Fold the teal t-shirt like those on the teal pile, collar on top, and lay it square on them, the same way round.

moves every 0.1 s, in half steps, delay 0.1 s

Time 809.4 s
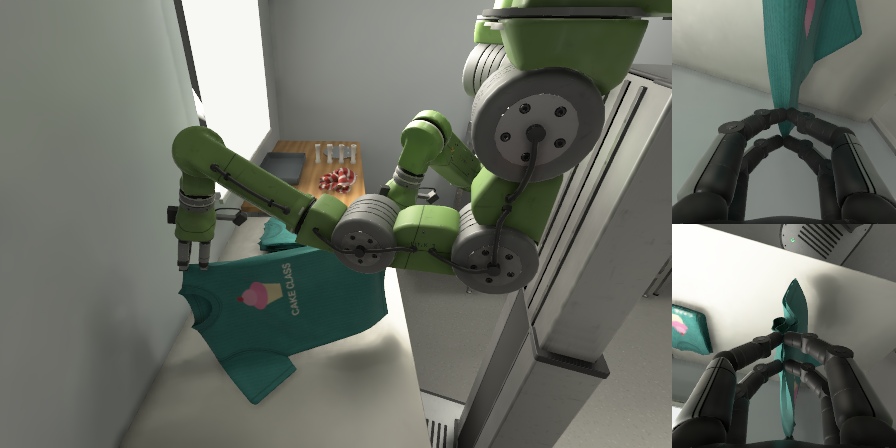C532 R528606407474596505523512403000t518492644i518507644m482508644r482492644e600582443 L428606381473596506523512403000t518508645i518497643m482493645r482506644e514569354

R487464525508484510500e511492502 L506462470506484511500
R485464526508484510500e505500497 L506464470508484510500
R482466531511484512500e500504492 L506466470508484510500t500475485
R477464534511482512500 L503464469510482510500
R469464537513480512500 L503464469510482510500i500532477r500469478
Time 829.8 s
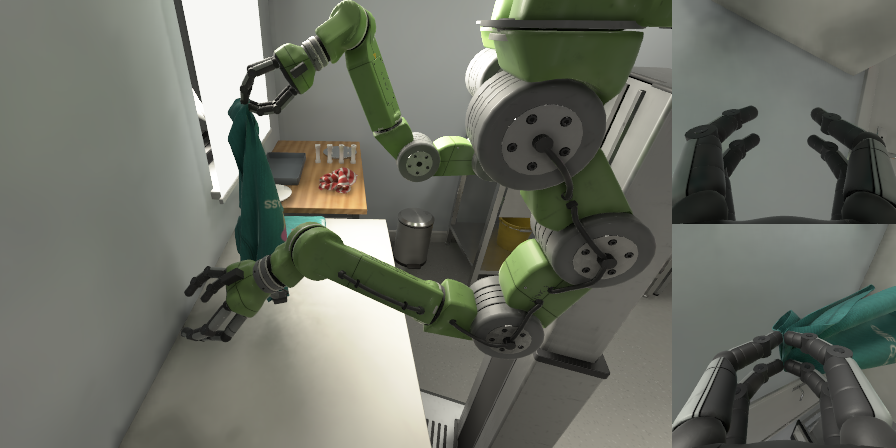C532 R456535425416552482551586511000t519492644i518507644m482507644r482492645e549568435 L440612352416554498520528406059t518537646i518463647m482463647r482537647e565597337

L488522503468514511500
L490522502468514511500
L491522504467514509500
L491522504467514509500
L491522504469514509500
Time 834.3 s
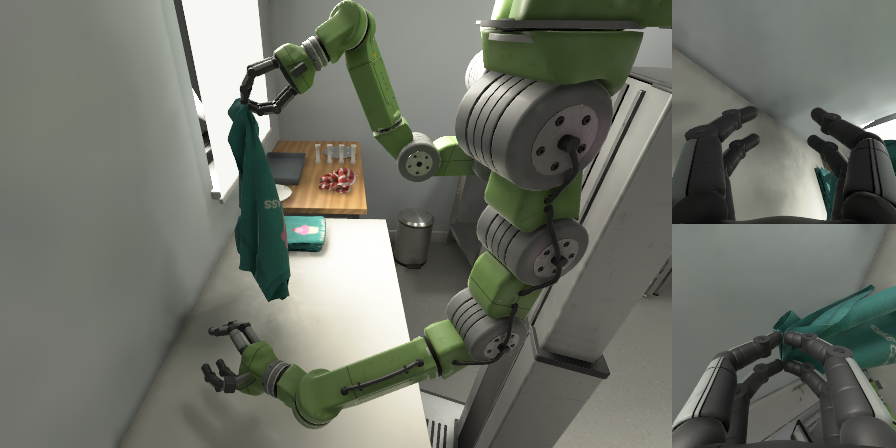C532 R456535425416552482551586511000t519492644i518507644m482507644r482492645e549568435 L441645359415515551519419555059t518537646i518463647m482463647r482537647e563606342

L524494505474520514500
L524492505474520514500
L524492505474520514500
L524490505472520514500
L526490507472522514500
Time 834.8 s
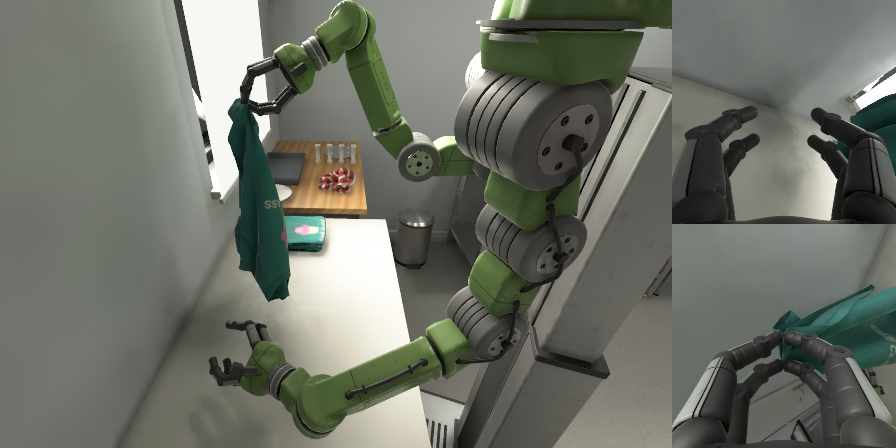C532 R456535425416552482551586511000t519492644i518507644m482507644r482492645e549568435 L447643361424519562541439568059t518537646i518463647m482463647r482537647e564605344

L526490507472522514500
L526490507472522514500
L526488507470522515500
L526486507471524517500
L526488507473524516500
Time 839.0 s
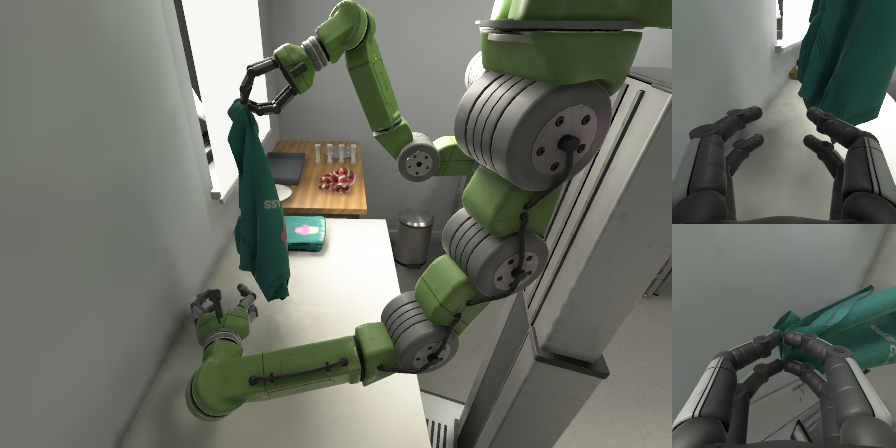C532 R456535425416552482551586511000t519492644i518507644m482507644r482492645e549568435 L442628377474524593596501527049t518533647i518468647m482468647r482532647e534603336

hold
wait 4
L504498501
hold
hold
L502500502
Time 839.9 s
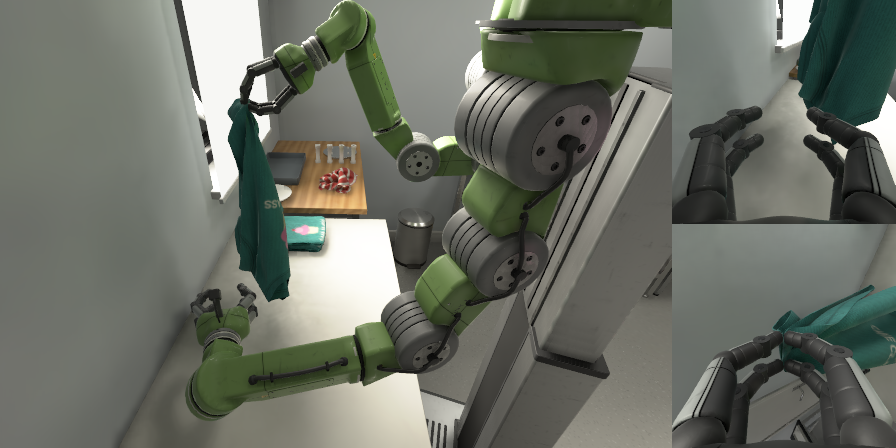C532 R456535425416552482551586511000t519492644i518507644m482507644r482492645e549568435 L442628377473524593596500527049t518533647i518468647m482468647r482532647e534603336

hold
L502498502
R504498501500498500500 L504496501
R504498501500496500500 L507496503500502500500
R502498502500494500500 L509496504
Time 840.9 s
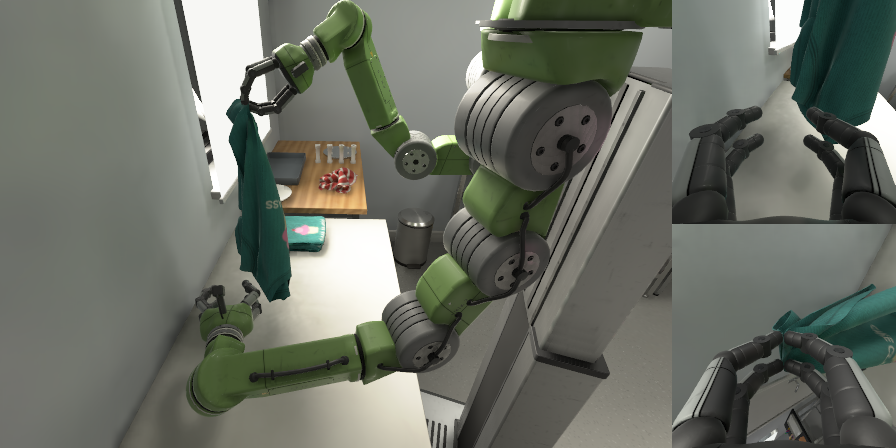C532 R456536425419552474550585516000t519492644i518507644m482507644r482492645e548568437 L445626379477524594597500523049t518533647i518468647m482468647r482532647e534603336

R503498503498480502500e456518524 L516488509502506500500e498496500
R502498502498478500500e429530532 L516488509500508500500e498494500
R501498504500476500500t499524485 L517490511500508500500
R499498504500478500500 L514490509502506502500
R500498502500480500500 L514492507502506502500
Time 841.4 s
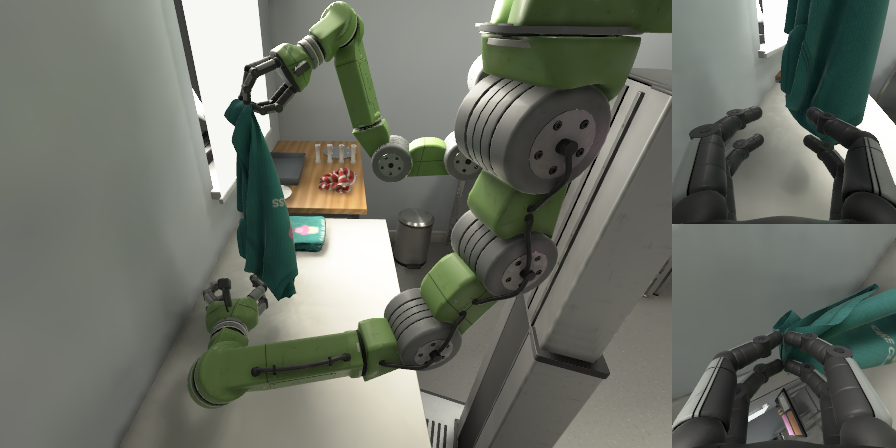C532 R456535425425551459545586524000t519492644i518507644m482507644r482492645e536573443 L449624381483523596598500518049t518533647i518468647m482468647r482532647e535602336

R502500502500484498500 L513492505
R504500501500486498500 L513490505500504500500
R506500501500488500500 L514490507500504500500
L514492507502506500500
R502500502 L511496506
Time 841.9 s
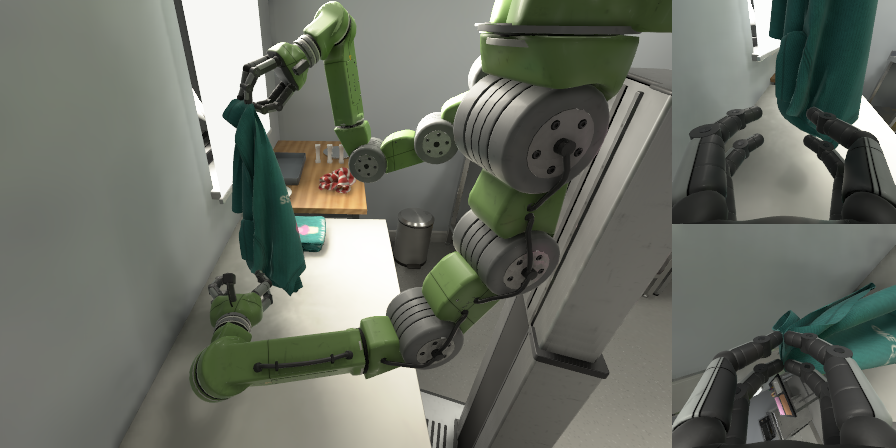C532 R456535425430551450541586530000t519492644i518507644m482507644r482492645e523576450 L452622383487522597599500513049t518533647i518468647m482468647r482532647e536602337

R502500502500500498500
hold
L502498500
hold
hold
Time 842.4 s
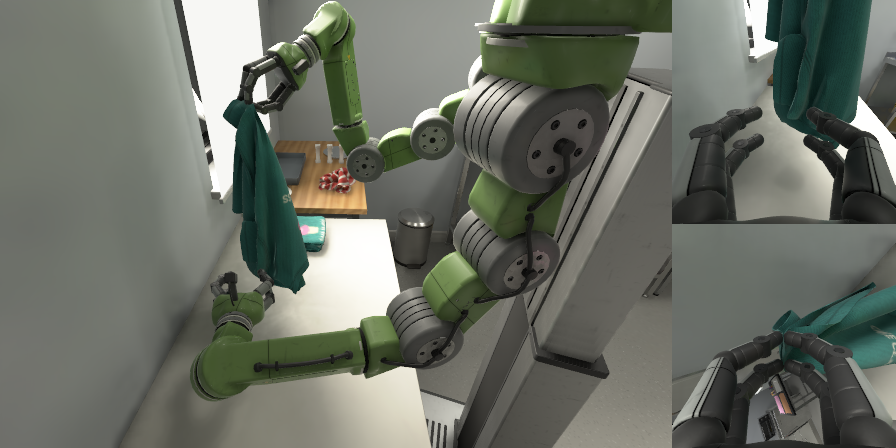C532 R456536425431552450542586530000t519492644i518507644m482507644r482492645e522576451 L452621383488522597599500513049t518533647i518468647m482468647r482532647e536602337

hold
R504498501
hold
hold
hold
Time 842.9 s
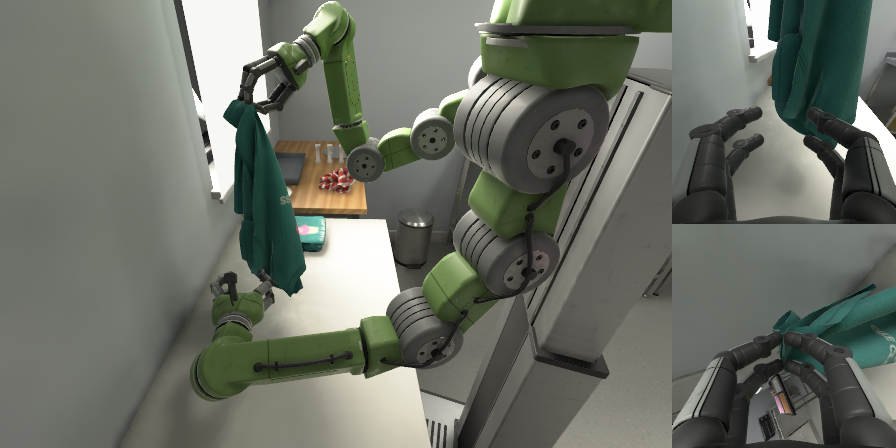C532 R456536425431552450542586530000t519492644i518507644m482507644r482492645e522576451 L452621383488522597599500513049t518533647i518468647m482468647r482532647e536602337

hold
hold
hold
hold
hold
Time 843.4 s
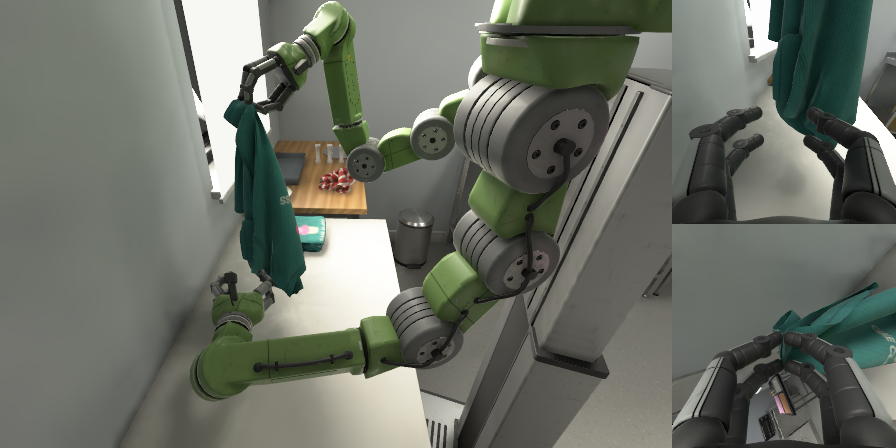C532 R456536425431552450542586530000t519492644i518507644m482507644r482492645e522576451 L452621383488522597599500513049t518533647i518468647m482468647r482532647e536602337

hold
hold
hold
hold
hold
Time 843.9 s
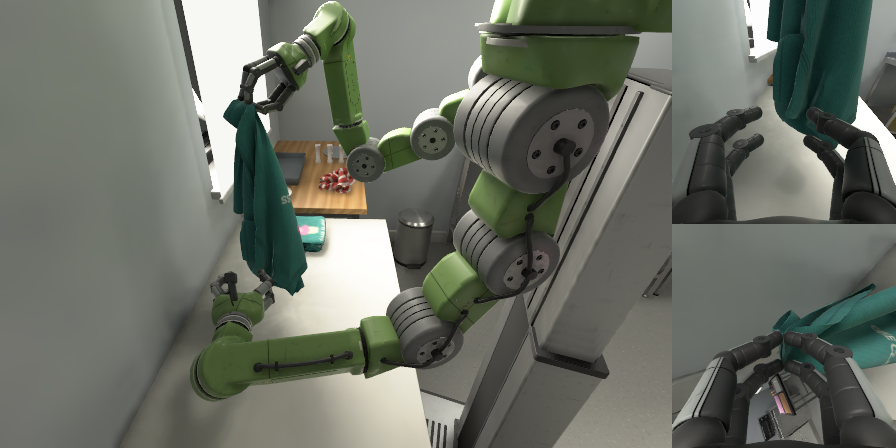C532 R456536425431552450542586530000t519492644i518507644m482507644r482492645e522576451 L452621383488522597599500513049t518533647i518468647m482468647r482532647e536602337

hold
L503498503
L502498508
L503498514500502502500
L503500522
L504500530502502500500
L504500536502502500500
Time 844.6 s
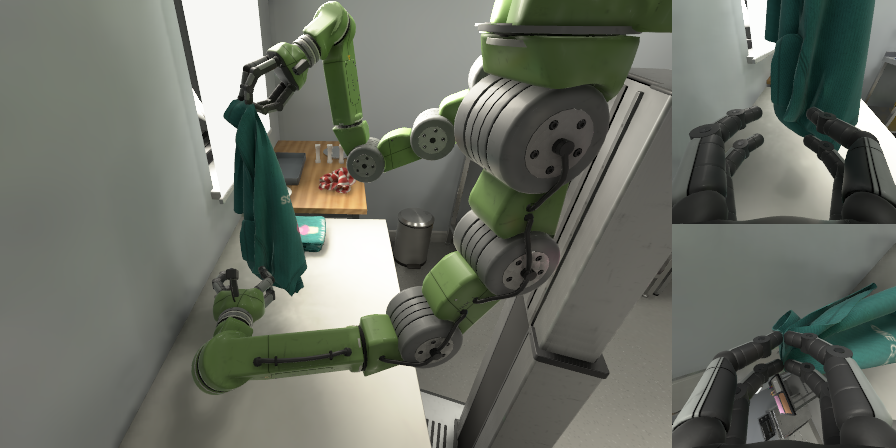C532 R456536425431552450542586530000t519492644i518507644m482507644r482492645e522576451 L452622387489521597599500512049t518533647i518468647m482468647r482532647e536602337

L505502540502504500500
L503502544502504502500
L503500544
L503500542502502502500
L503500540502504500500
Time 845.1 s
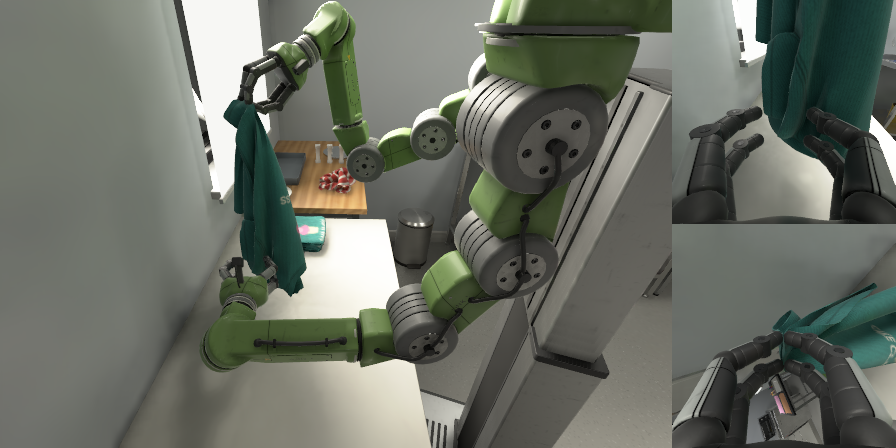C532 R456536425431552450542586530000t519492644i518507644m482507644r482492645e522576451 L453622398491520598600500509049t518533647i518468647m482468647r482532647e535603339

L502500538502504500500
L503500534502502502500
L506500525
L504498518
L502498510500500500500
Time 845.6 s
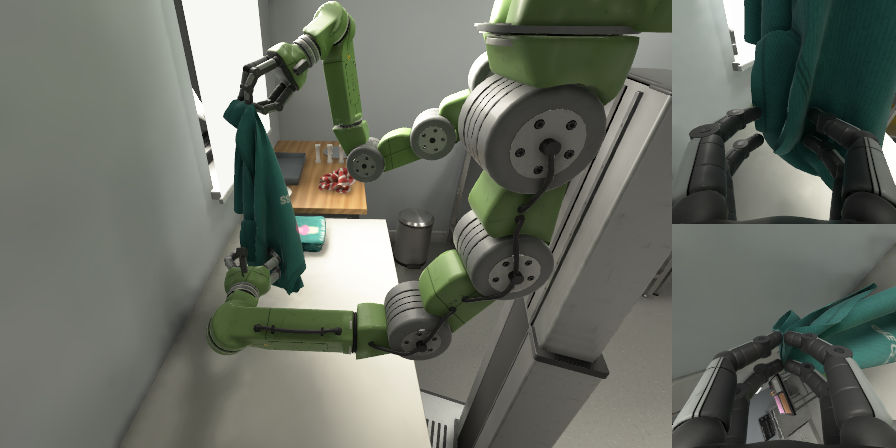C532 R456536425431552450542586530000t519492644i518507644m482507644r482492645e522576451 L453623406493518598600501507049t518533647i518468647m482468647r482532647e534603341

hold
hold
hold
hold
hold
hold
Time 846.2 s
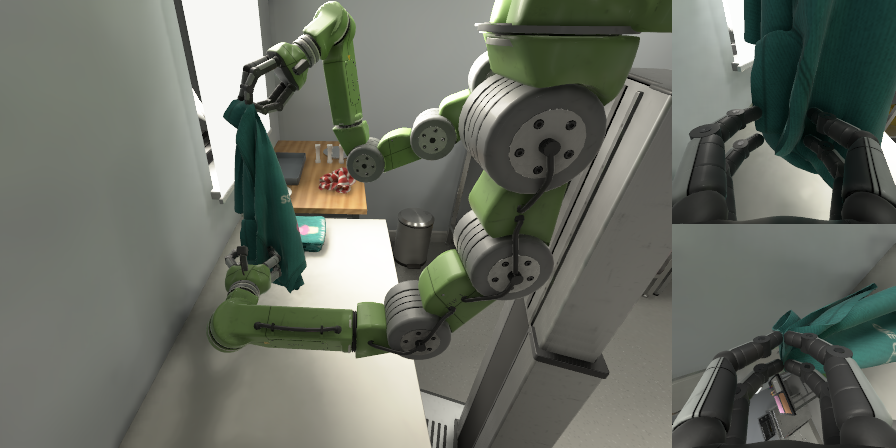C532 R456536425431552450542586530000t519492644i518507644m482507644r482492645e522576451 L453623407493518598600500507049t518533647i518468647m482468647r482532647e534603341

hold
hold
hold
L502500502t500499500r500499500
Lt500491498i500511498m500511498r500489498
L503500503t500481494i500526492m500526492r500474492
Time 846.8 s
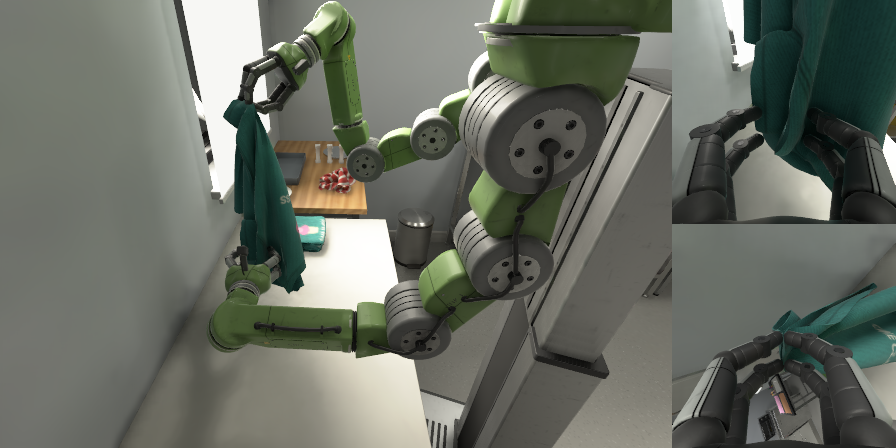C532 R456536425431552450542586530000t519492644i518507644m482507644r482492645e522576451 L453623407493518598600500507049t518532647i518468647m482468647r482532647e534603341

Lt500471489i500539484m500539484r500460483
L502498502t500473488i500536482m500536482r500463481
L502498502t500484495i500519492m500519492r500480492
Lt500492499i500509499m500512498r500488497
L503498503t500497501i500503502m500505501r500495500
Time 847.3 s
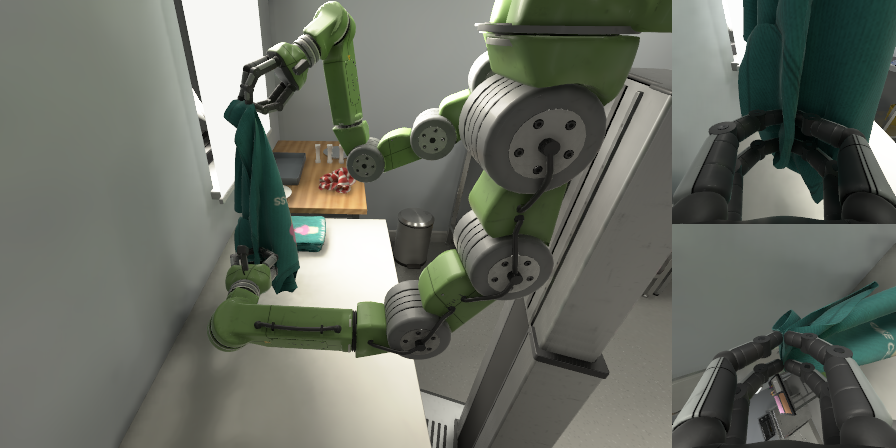C532 R456536425431552450542586530000t519492644i518507644m482507644r482492645e522576451 L453623408494518598600500507001t518510642i518494639m482492640r482508641e534603341

Lt500498501i500501502m500503501r500497500
Lt500499501i500499502m500501501r500498501
Lt500500501i500497502m500499501r500500501
Lm500499501r500500501
Lt500500501i500497502m500498502r500501501
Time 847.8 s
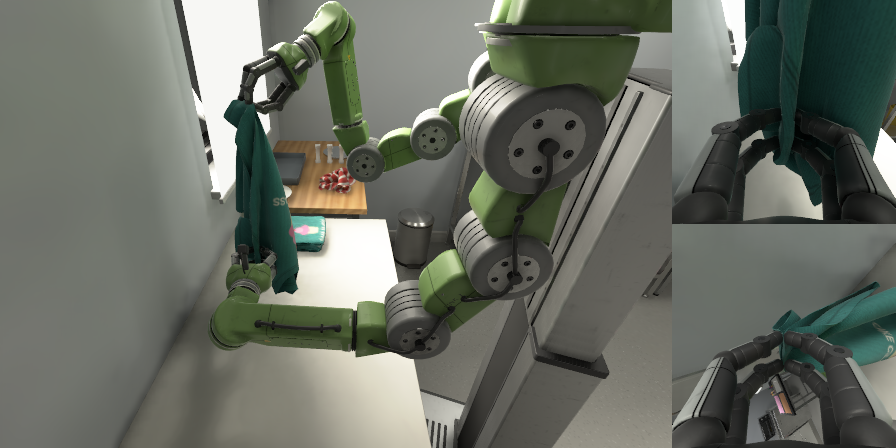C532 R456536425431552450542586530000t519492644i518507644m482507644r482492645e522576451 L453623408494518598600500507003t518511644i518492643m482491643r482509644e534603341

Lt500497500i500503500m500503500r500496499
Lt500492497i500510496m500510496r500489496
Lt500484493i500521489m500522489r500479489
Lt500481490i500525485m500526485r500474485
Lt500476486i500531480m500532479r500468479
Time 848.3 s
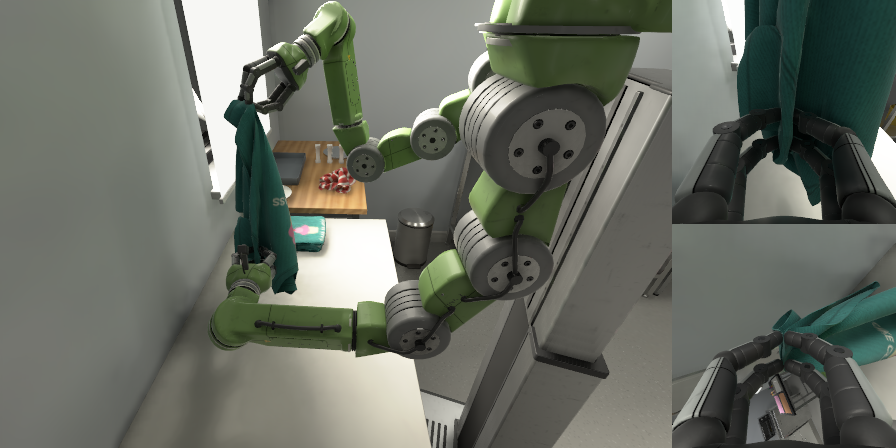C532 R456536425431552450542586530000t519492644i518507644m482507644r482492645e522576451 L453623408493518598600500507001t518509645i518492644m482492644r482508644e534603341

Lt500475486i500533479m500534478r500466478
Lt500475485i500533478r500466477
Lm500534477
Li500534478
hold
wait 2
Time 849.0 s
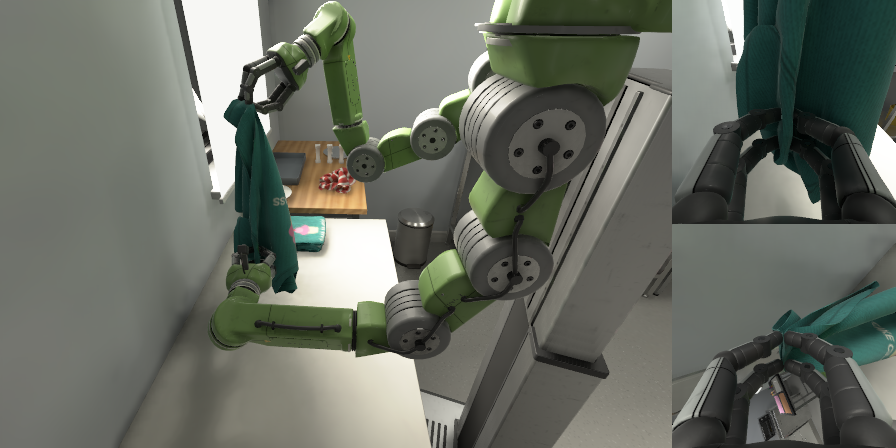C532 R456536425431552450542586530000t519492644i518507644m482507644r482492645e522576451 L453623408493518598600500507000t518509645i518492644m482492644r482508644e534603341

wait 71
L502498498
R502498502 L501498496
L500496492498500502500
R501498504502502500500 L500494490497500503500
R501498504502504500500 L497494486495498503500
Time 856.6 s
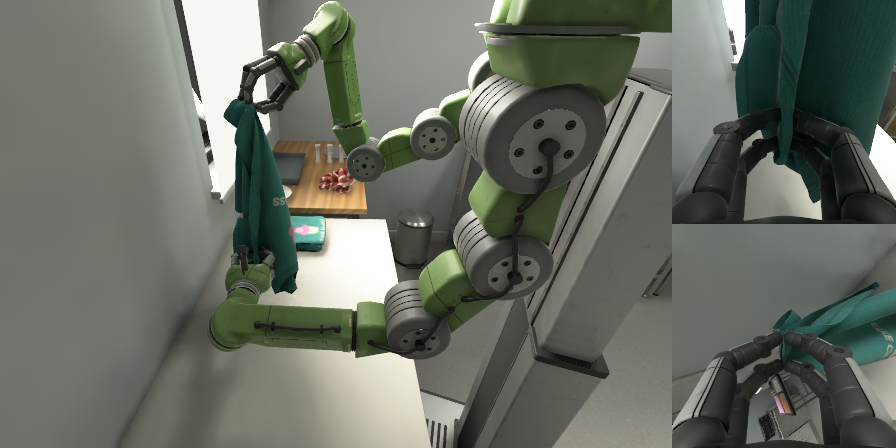C532 R456536426431552450542586530000t519492644i518507644m482507644r482492645e522576451 L453622407493518598600501507000t518509645i518492644m482492644r482508644e534602341

R501498504500504500500 L496492482493498504500
R501500506500504498500 L495492479491498504500
R500502508500506498500 L494490475491496506500
R498502509502508498500 L494488471489496506500
R498504509502508498500 L493486469487496507500
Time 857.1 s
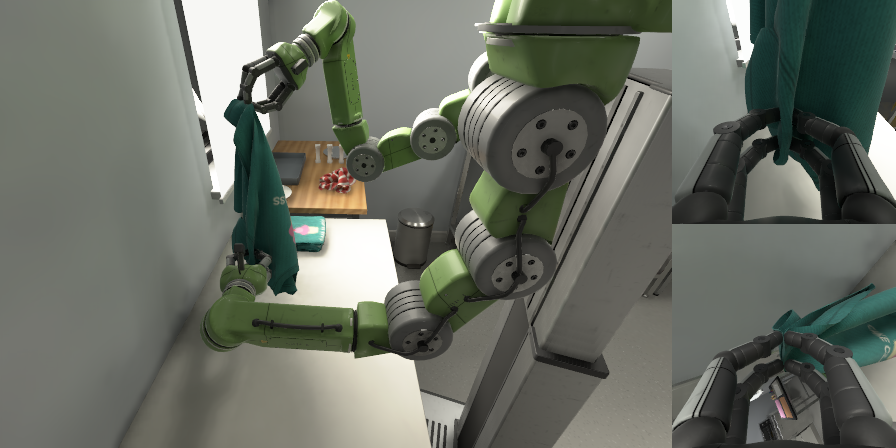C532 R455536427429553453545585528000t519492644i518507644m482507644r482492645e522576450 L451621402490525596599506509000t519508645i518492644m482492644r482508644e535602340

R498504511502508498500 L492482465485496507500
R499506513502508498500 L492482463486496509500
R497506513502510498500 L489478459484494510500
R497508513501510496500 L487476458482494510500
R495510513501510496500 L489474457482494510500
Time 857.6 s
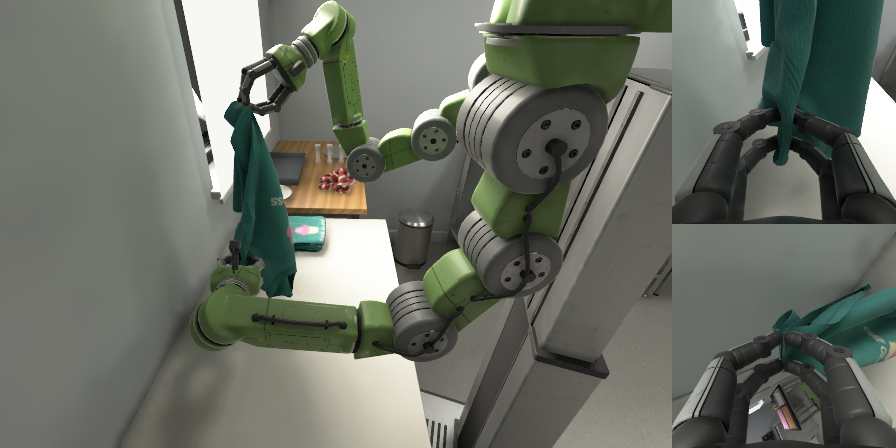C532 R454538430427555459549584526000t519492644i518507644m482507644r482492645e522576450 L448617393484535592598513512000t519508645i518492644m482492644r482508644e535601339

R495512515501510496500 L489474459482494510500
R495512515502512498500 L490474461482494510500
R497512515502512498500 L488470464482494512500
R497514513502510498500 L488470466482494512500
R495514513501510496500 L490470465482494510500
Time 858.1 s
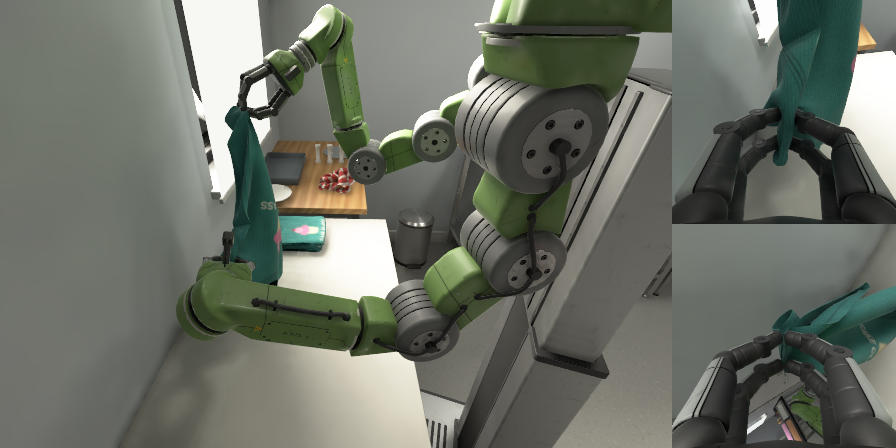C532 R452541434426558466554582522000t519492644i518507644m482507644r482492645e523577449 L444611382476547585596525514000t519508645i518492644m482492644r482508644e534599338

R495516515501512496500 L491468467482494510500
R495516515501512496500 L489468470482494510500i500534477
R497518515502510498500 L490466472482494510500
R495516515502510498500 L490466473480494511500
R495518515502512498500 L491464475480494511500
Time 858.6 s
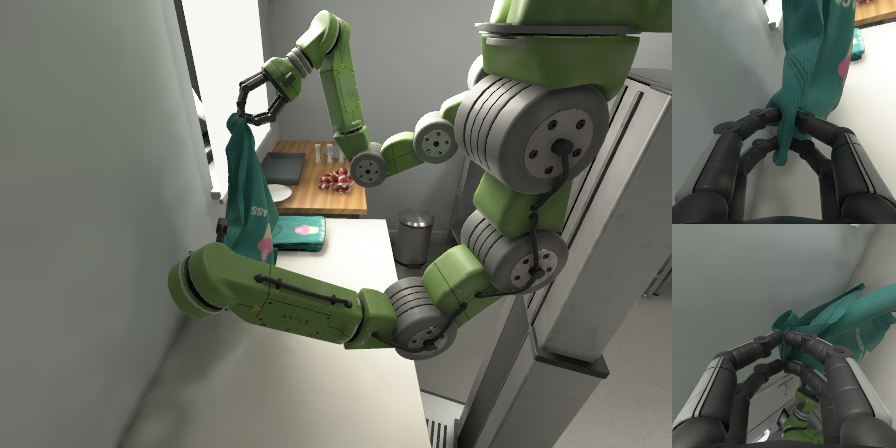C532 R449546438425561474558579517000t519492644i518507644m482507644r482492645e524579448 L441604374467558575592535514000t519508645i518492644m482492644r482508644e532597337

R495518515501512496500 L491464477482494510500
R497520515501510496500 L493464479482494512500
R497520513501510496500 L491464479482494512500
R495522513502512498500 L492464483482494510500
R495522515502512498500 L493462485482494510500
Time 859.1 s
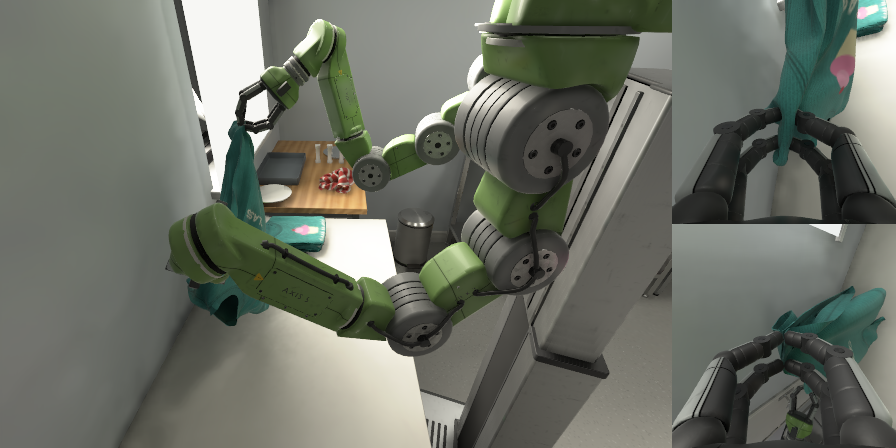C532 R447552442425564482563577512000t519492644i518507644m482507644r482492645e526582446 L437594367456566561587547512000t519508645i518492644m482492644r482507644e529594337

R495522515502510498500 L493462487482494510500
R495522515501510496500 L493460487482492512500
R495524515501512496500 L494460489480492511500
R495524515501512496500 L494460493480494511500
R495524515502510498500 L493460495482494510500
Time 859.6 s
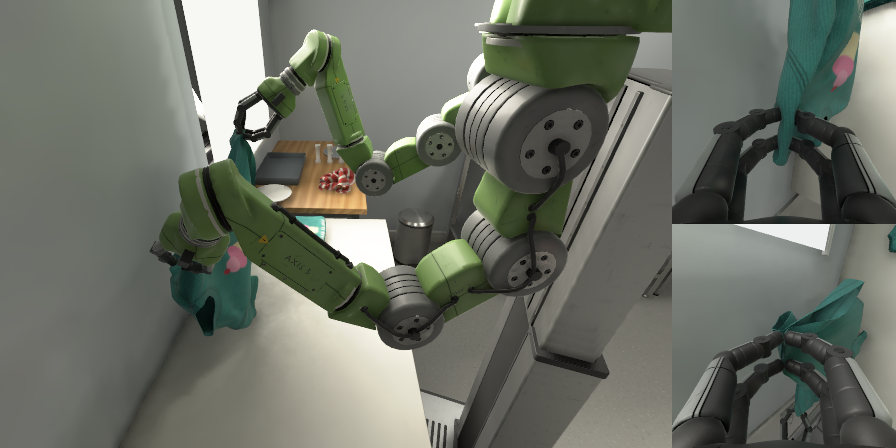C532 R445558446426566490566575506000t519492644i518507644m482507644r482492645e528584445 L434585363447570547582557508000t519508645i518492644m482491644r482507644e526591338

R495526515502510498500 L493458497482494512500m500535477
R495526515502512498500 L494458499482494512500e480490511
R495526515501512496500 L497458503482494510500e476492513
R495526513501510496500 L497460505482494510500
R495526513502510498500 L495460505482494510500
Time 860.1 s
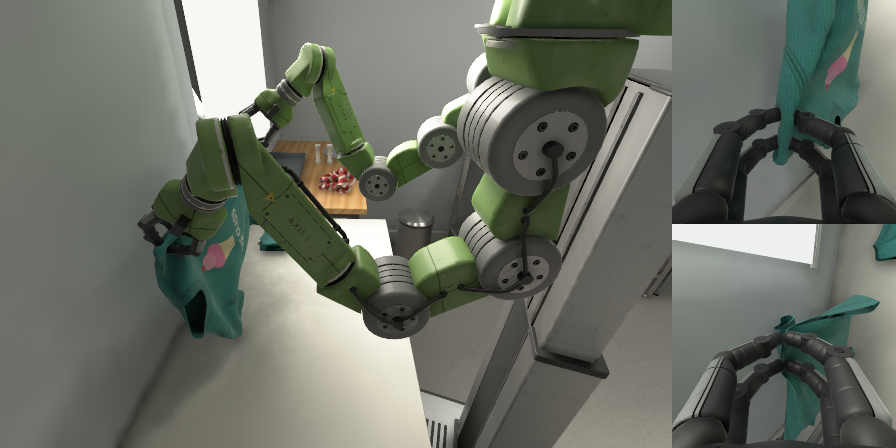C532 R443565450427568497568573501000t518492644i518507644m482508644r482492645e530587444 L432576362439571534577564503000t519508645i518492644m482491644r482507644e522588340

R497526513502510498500 L495462507484494510500
R497524513502510498500 L498462511484494510500
R497522513502510498500 L499468513486494509500
R498522511500508498500 L498470511488496509500
R498520509500508498500 L498474511488496509500
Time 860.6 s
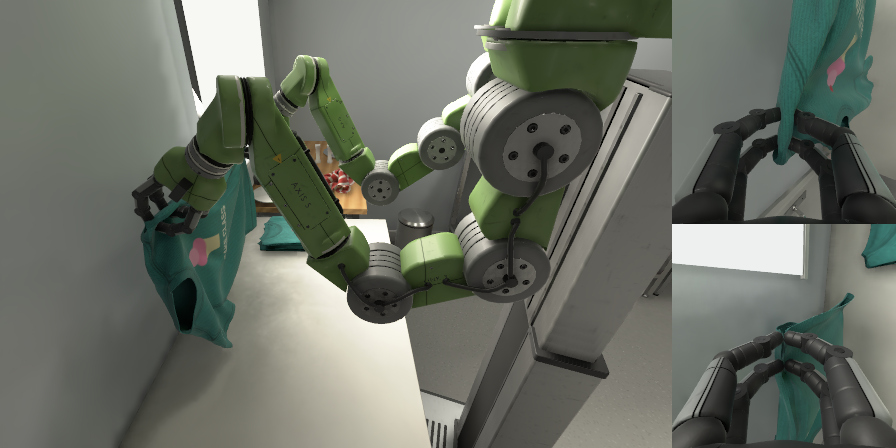C532 R441571454429570504570571496000t518492644i518507644m482508645r482492644e531589443 L430567364431570520571570497000t519508645i518492644m482491644r482507644e518585345

R498516509502506498500 L500476510489496506500
R500514508502506498500 L500480510491498506500
R501512506 L502482508493498504500
R501510504500504500500 L502486508495498503500
R501506504 L501488506495498503500
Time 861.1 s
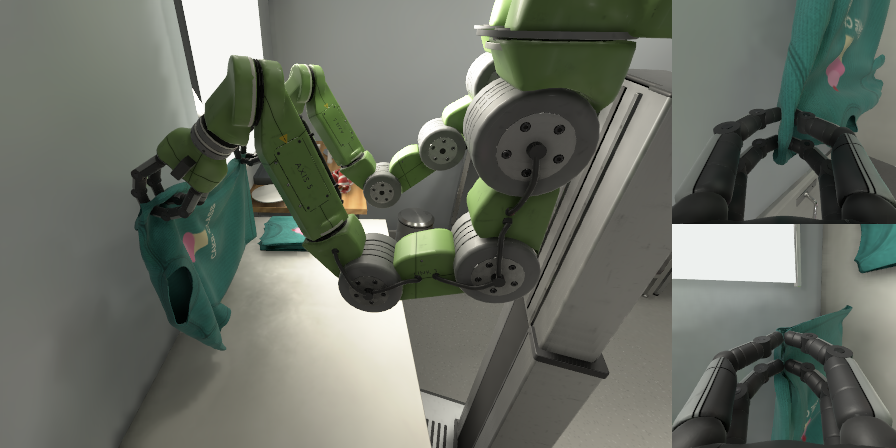C532 R440576456431572508571570492000t518492644i518507644m482508645r482492644e533591442 L429561366427568511567574492000t519508644i518492644m482491644r482507644e516583349

R500502502500502500500 L503492505
R502500502 L502494502
hold
hold
R502498502
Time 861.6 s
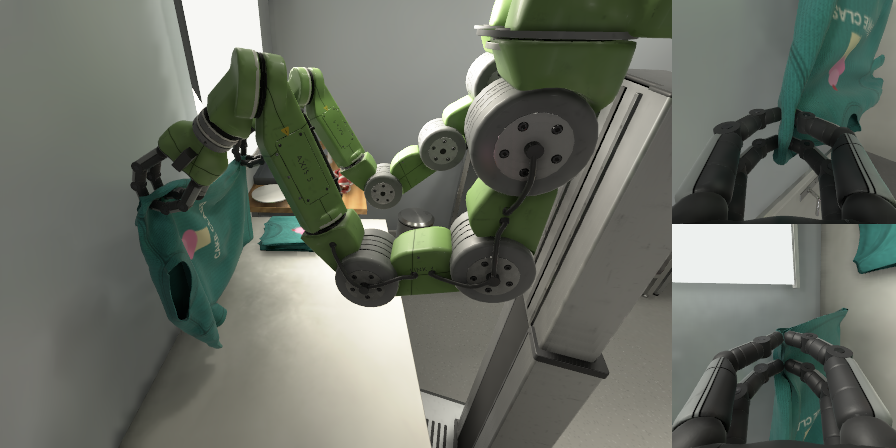C532 R440577456431572509571570491000t518492644i518507644m482508645r482492644e533591442 L429560367426567510566574491000t519508644i518492644m482491644r482507644e515583350

hold
hold
hold
hold
hold
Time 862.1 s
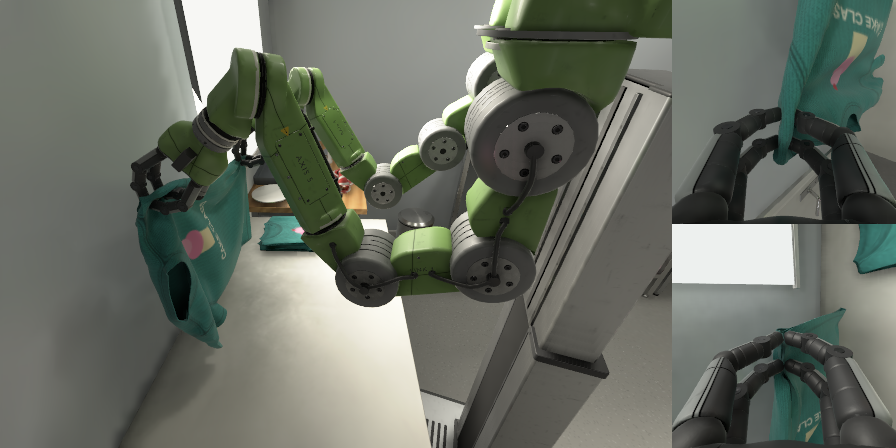C532 R440577456431572509571570491000t518492644i518507644m482508645r482492644e533591442 L429560367426567510566574491000t519508644i518492644m482491644r482507644e515583350

hold
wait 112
R506500499 L506500501
R508502498 L508502500
R512504499500500498500 L512506499
R516504499 L518510496
